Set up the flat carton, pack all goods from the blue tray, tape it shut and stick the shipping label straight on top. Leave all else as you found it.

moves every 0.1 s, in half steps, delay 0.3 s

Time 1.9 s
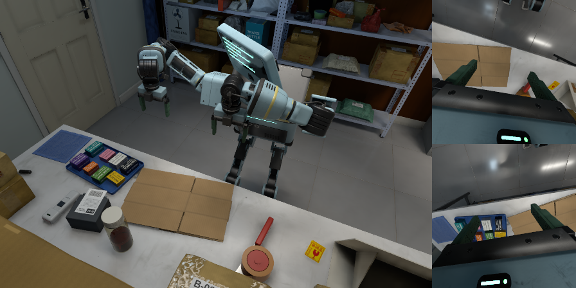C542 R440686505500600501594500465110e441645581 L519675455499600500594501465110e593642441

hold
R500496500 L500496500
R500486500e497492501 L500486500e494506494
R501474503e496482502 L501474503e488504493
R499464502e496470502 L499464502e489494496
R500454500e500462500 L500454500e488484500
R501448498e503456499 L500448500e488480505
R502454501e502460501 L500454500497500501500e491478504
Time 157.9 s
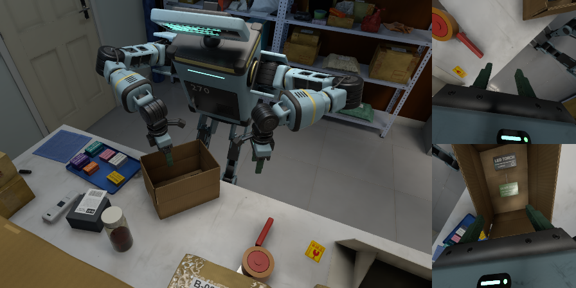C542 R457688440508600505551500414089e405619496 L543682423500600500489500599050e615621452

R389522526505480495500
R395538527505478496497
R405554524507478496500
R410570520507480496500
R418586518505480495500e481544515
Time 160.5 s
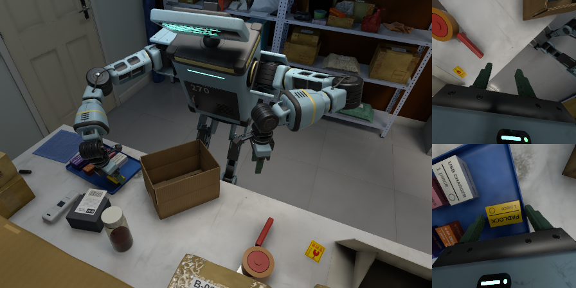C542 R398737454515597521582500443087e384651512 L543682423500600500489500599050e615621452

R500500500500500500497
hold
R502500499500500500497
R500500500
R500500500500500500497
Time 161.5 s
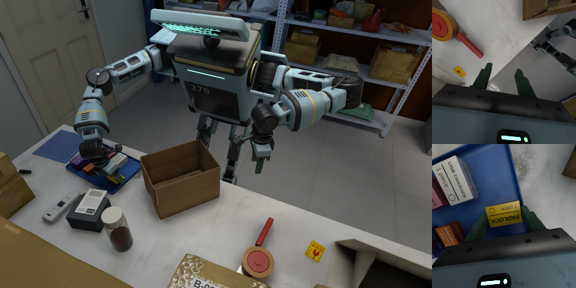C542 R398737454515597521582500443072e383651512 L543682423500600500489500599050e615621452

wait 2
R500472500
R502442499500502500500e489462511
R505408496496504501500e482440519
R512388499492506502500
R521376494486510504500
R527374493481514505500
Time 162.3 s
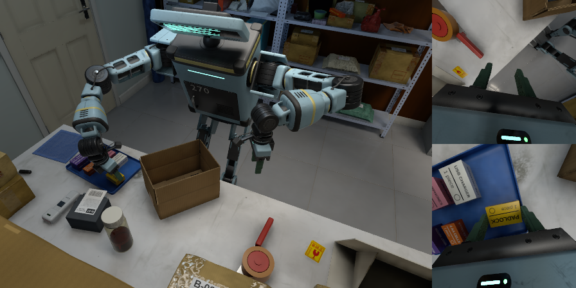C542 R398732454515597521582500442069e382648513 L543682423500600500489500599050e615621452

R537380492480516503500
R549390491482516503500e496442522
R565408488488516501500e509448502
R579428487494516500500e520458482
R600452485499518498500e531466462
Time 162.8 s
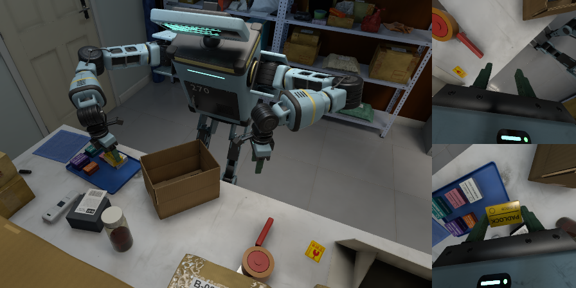C542 R404700453513599506576494435069e377631522 L543682423500600500489500599050e615621452

R614470485505518496500e544474449
R627484486509516494500e552482440
R633494484511516493500e561490434
R635498486512518492500e568494432
R637498485512518492500e575498434
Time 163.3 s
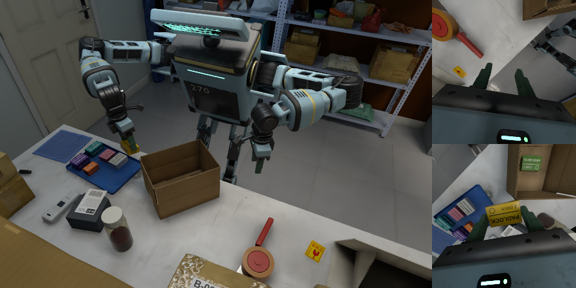C542 R427683449513599500564492424069e383620516 L543682423500600500489500599050e615621452

R637498485512516492500e582498436
R631502487512516492500
R603500488509512494500
R568498492505508495500
R532498495
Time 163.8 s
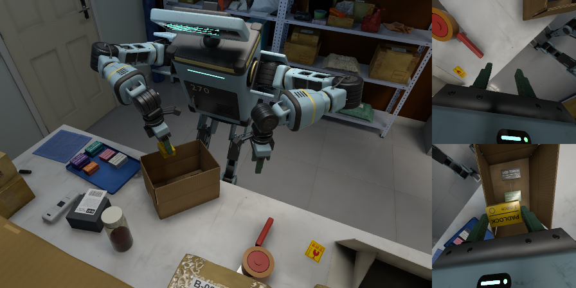C542 R467682445520597510550498413069e407619495 L543682423500600500489500599050e615621452

hold
hold
hold
R500542500
R499588498
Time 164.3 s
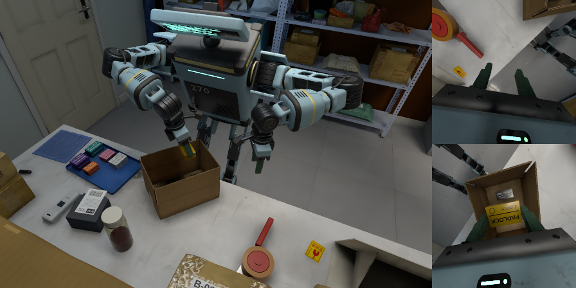C542 R480682444524596512545500411069e413620492 L543682423500600500489500599050e615621452

R498620499e501558487
R498626499e508560485
R498632501e511568487
R500628500
R499616498
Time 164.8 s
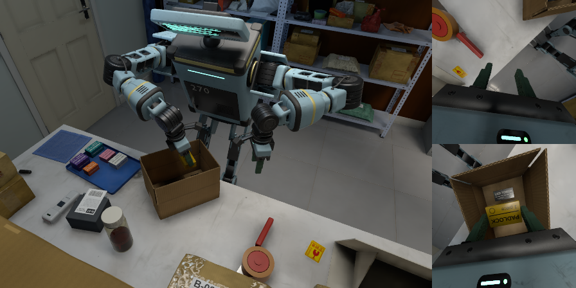C542 R480698443524596512545500411069e413628490 L543682423500600500489500599050e615621452

R499598498
R498572499
R498546501
R500522500
hold
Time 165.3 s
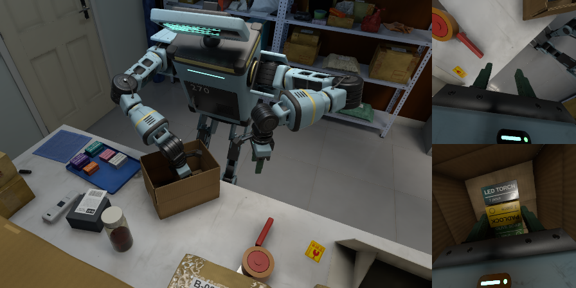C542 R480730443524596512545500411069e417646487 L543682423500600500489500599050e615621452

hold
R500500500
hold
hold
hold
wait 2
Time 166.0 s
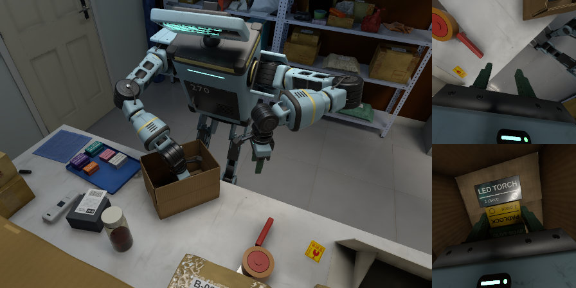C542 R480737443524596512545500411069e418650487 L543682423500600500489500599050e615621452

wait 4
R500492500500500500513
R500464500
R502430499
R501398502
R501378502
R501368502500502500500e486420510
R497374503e487422514
R483386505502504499500
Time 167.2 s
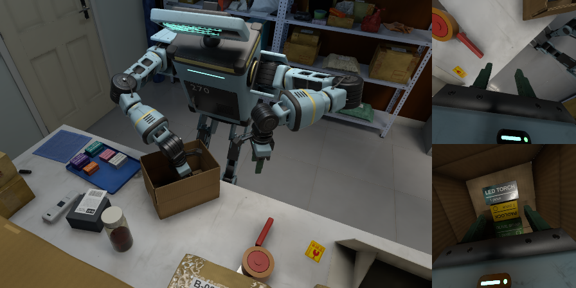C542 R480720443524596511545499411082e414638488 L543682423500600500489500599050e615621452

R461408511501510498500
R432438517501516496500
R406466521501522496500
R388490524500528494500
R379502527500530494500e410504579
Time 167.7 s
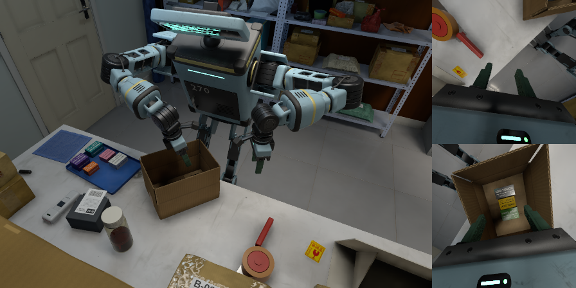C542 R474690445525596510540499408082e405623495 L544682423500600500489500599050e615621452

R375514528500532494500e417508583
R376522526500532494497e424514587
R377532527500532494500e433524587
R378532525498530494500e442528584
R377540527500530494500e451534580
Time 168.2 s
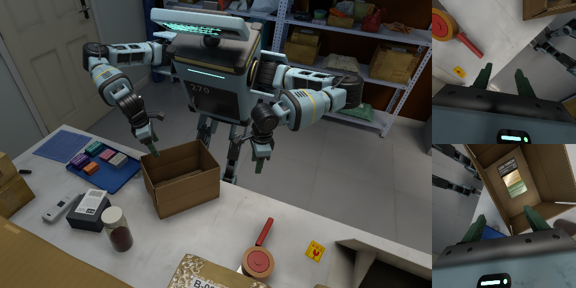C542 R447688451532595503517497401082e386623512 L543682423500600500489500599050e615621452

R378540525500532494497e461528577
R378540525500532494500e470526571
R378542525500532494500e475530567
R378544525500532494500e480532557
R378540525498532494497e485526552
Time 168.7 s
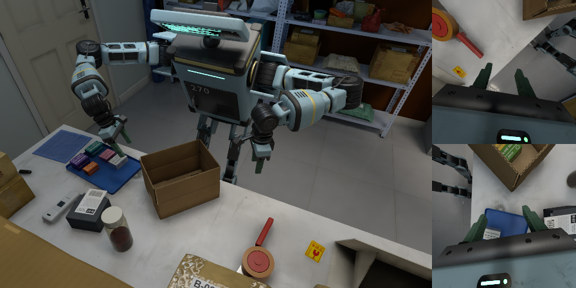C542 R414698458537593493487497401076e371631534 L543682423500600500489500599050e615621452

R376540526498532494500e489524544
R385538525500530494500e494522531
R412528518499522496500e497516518
R443518511499514498500
R473512507
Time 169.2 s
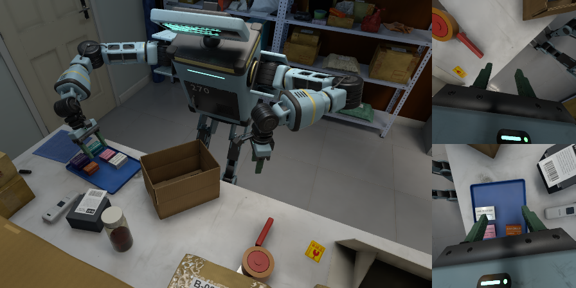C542 R381709465539590481459499409073e366638549 L543682423500600500489500599050e615621452

R492502500500502500500
hold
hold
R501540498
R501578498500500500503
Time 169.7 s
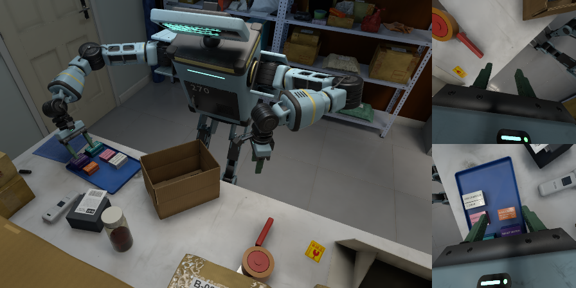C542 R367714468539589476448500415073e365641552 L543682423500600500489500599050e615621452

R500590500
R499574498
R500562500
R502552499
R500530500
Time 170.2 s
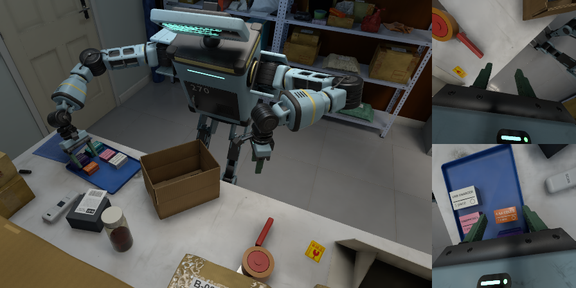C542 R367728468539589477448500415076e366646548 L543682423500600500489500599050e615621452

R499510498
hold
R500500500501500502497
hold
hold
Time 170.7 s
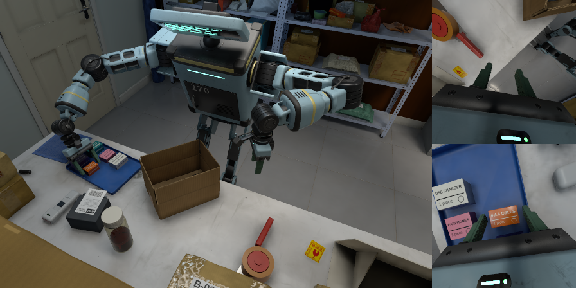C542 R367737467539589476448500415076e367652545 L543682423500600500489500599050e615621452

R501500502500500500497
hold
R500500500500500500497
hold
R500500500500500500497
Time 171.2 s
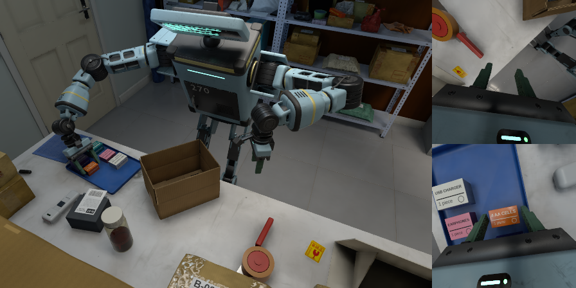C542 R367737468538589476448500415070e367652545 L543682423500600500489500599050e615621452

R500500500
R500500500500500500497
hold
R500500500500500500497
hold
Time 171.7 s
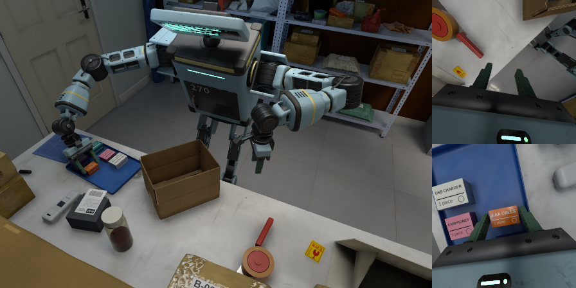C542 R367737468538589476448500415061e367652545 L543682423500600500489500599050e615621452

R500500500500500500497
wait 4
R500474500e497482505
R504446499e494470516
R519422495498496501500e493458519
R540416495498490501500
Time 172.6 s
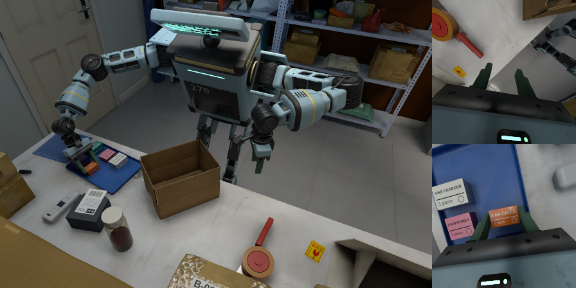C542 R367737468538589476448500415057e367652545 L543682423500600500489500599050e615621452

R568412490498482501500
R588420486496478501500
R601424483496474501500
R607428483496472501500
R612430484494472502500e507466473
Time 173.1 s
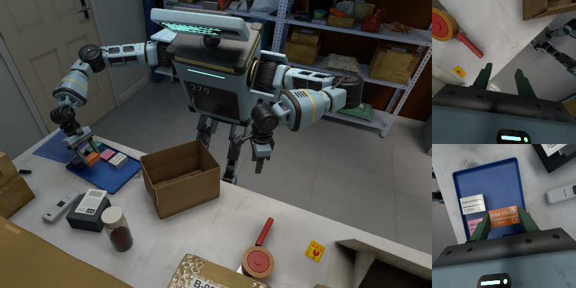C542 R375718466539589478454498411057e366642550 L543682423500600500489500599050e615621452

R612428484495472504500
R611430482497472503500
R611436482496472501500
R614444483498472501500e523468442
R616452483500472500500e531468431
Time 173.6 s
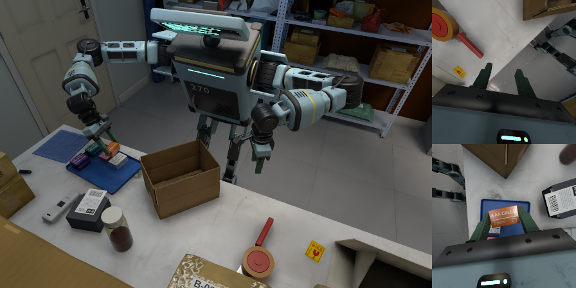C542 R404699462542590484478493403057e367633545 L543682423500600500489500599050e615620452

R621462481500472500500e539472423
R623472481502472499500e548478416
R626484482504472501500e557484412
R628492482504472501500e568486409
R630496481506472500500
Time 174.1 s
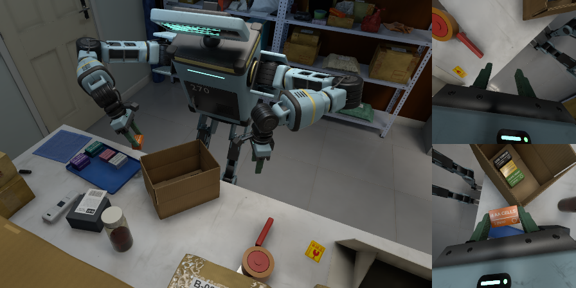C542 R435685457543590494504491400057e375625528 L543682423500600500489500599050e615621452

R630500481506472500500
R628500482506472498500
R622500483506474498500e598504427
R596500486504480499500e585502446
R564498491502486499500
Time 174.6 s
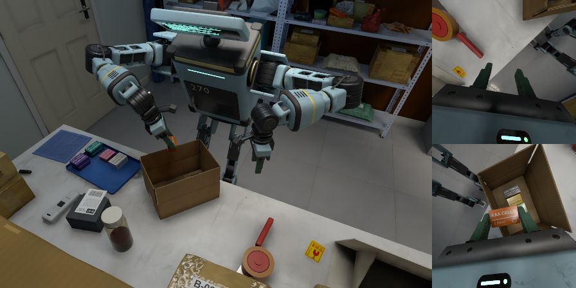C542 R469682452542590510530497405057e394623503 L543682423500600500489500599050e615621452

R530498496
hold
hold
R500500500500500500500
R500506500
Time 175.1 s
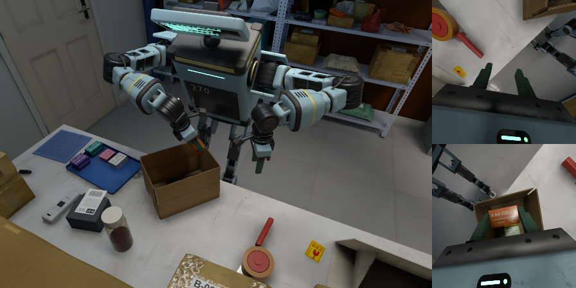C542 R491682449540589520545500411057e413624491 L544682423500600500489500599050e615621452

R499536498
R498572499
R498598499
R499610498
R499616498e510558491
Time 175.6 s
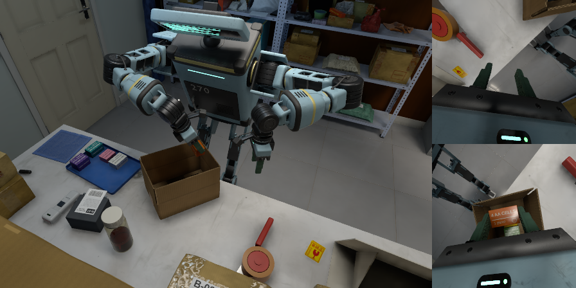C542 R491685449540589520545500411057e413626490 L543682423500600500489500599050e615621452

R499612498
R498594501
R498574501
R498554499
R499538498
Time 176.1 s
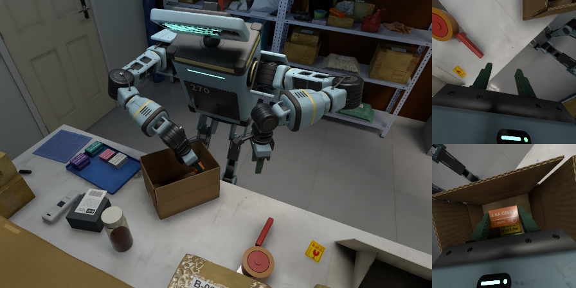C542 R491714449540589520545500411057e415642488 L543682423500600500489500599050e615621452

R500520500
hold
hold
hold
hold
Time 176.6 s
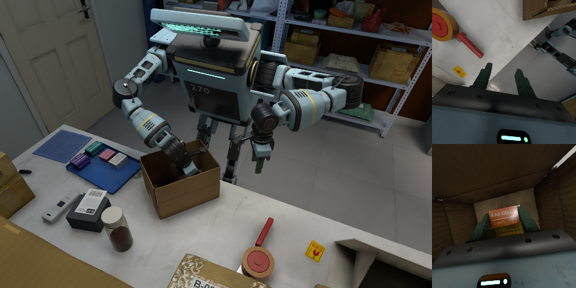C542 R491727449541589520545500411057e416650488 L543682423500600500489500599050e615621452

R500484500500500500512
R501454502
R502414499
R501386502e486428504
R496376501501502502500
R490380503
R471400508501506502500
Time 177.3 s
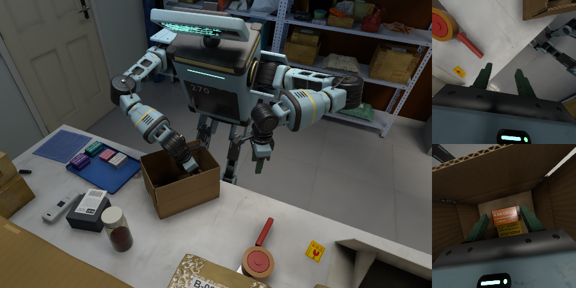C542 R491718449541589520545500411069e415645488 L543682423500600500489500599050e615621452

R444426513500510506500
R414454517500516508500e438454546
R392478521501520510500e427466557
R378494523501524512500e422478565
R372504525501526512500e427484568
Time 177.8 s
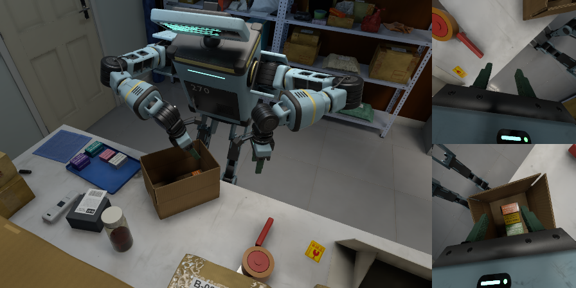C542 R484690450539591518540501409069e407627493 L543682423500600500489500599050e615621452

R368514526502526514500e432488570
R370516525502524514500e440492570
R372522525502524514503
R372526525501526512500
R372532525501526512500
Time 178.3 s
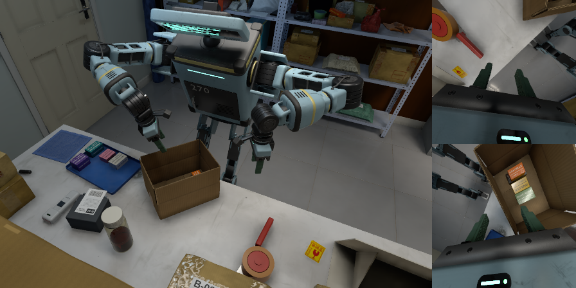C542 R452688456532594510519504402069e388621510 L543682423500600500489500599050e615621452

R372532525500526515500e462508564
R372534525500526515500e469506560
R372534525500526515500e474512557
R373534527502526514504e477516552
R372534527502524514500e482516546
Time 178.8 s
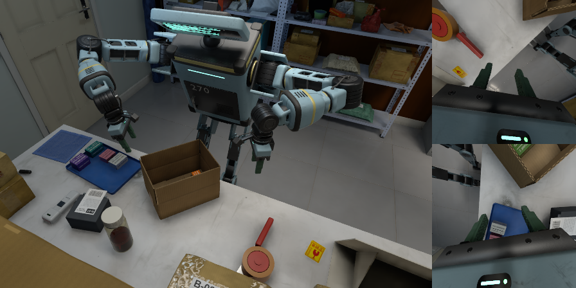C542 R418695463522597505495506400072e375623529 L543682423500600500489500599050e615621452

R372534525500524515500e484516542
R372534525500526515500e487518537
R373534527502526514503e488532532
R373532527500526515500
R388530524499522513500
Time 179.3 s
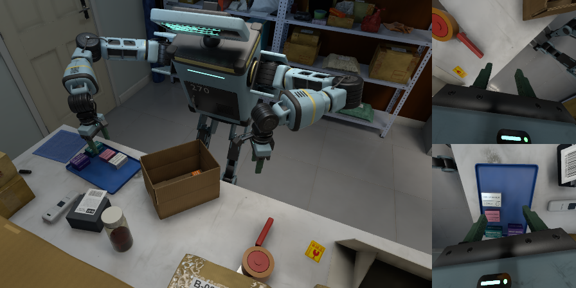C542 R384705470510599501471504404076e369627543 L543682423500600500489500599050e615621452

R419522516500516508500
R454510506500508506500
R484504500
R498500501
hold
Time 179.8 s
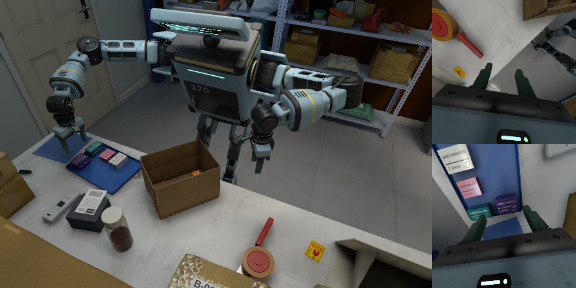C542 R353713477500600501451500413079e366633548 L543682423500600500489500599050e615621452

hold
R499540498500500500503
R498580499500500500504
R497590503
R498574501
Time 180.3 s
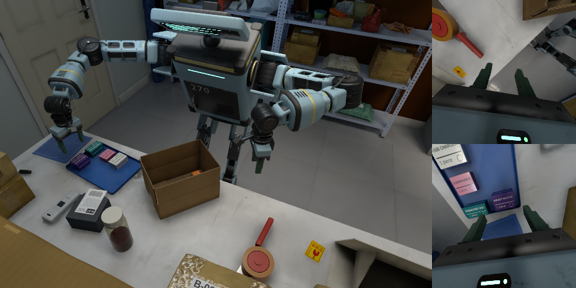C542 R351713477498600500450499413079e366634549 L543682423500600500489500599050e615621452

R500562500e504522478
R500552500
R500530500
R499510498
hold
